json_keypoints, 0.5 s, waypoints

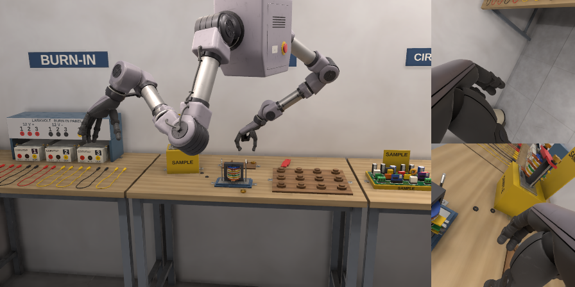R 218 -418 128, 0 0 -100, 97 23 0, 52, tips 15 13 124, 24 81 126, 5 80 126, -11 40 66, -27 38 59. L 361 395 351, -16 28 -95, -99 -2 16, 96, tips 15 12 123, 26 -105 124, 5 -106 125, -16 -106 122, -40 -102 103. Base. Camera -600 1405 686, 46 -85 -26, -88 -47 -2
{"right": {"points": [218.3, -417.9, 247.5, 182.9, -426.0, 127.5, 253.4, -409.6, 127.5], "thumb": [15.3, 13.0, 124.4], "index": [23.5, 80.7, 125.8], "middle": [5.0, 80.2, 125.6], "ring": [-11.3, 40.0, 66.0], "little": [-27.1, 37.8, 59.4]}, "left": {"points": [380.2, 361.5, 465.0, 303.6, 393.8, 360.9, 418.0, 396.1, 342.0], "thumb": [15.0, 12.0, 123.1], "index": [25.9, -105.4, 124.4], "middle": [5.0, -106.2, 125.3], "ring": [-16.1, -106.4, 121.7], "little": [-39.7, -102.0, 103.2]}, "base": [0.0, 0.0, 0.000]}

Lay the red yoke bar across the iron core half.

{"right": {"points": [202.6, -478.1, 245.8, 172.0, -459.3, 125.7, 233.3, -498.1, 125.9], "thumb": [15.4, 13.7, 124.4], "index": [23.8, 80.9, 125.8], "middle": [5.0, 80.9, 125.6], "ring": [-11.3, 40.1, 66.1], "little": [-27.1, 37.8, 59.5]}, "left": {"points": [380.0, 361.6, 465.1, 303.3, 394.1, 361.0, 417.8, 396.4, 342.2]}, "base": [-0.1, 0.0, 0.000]}
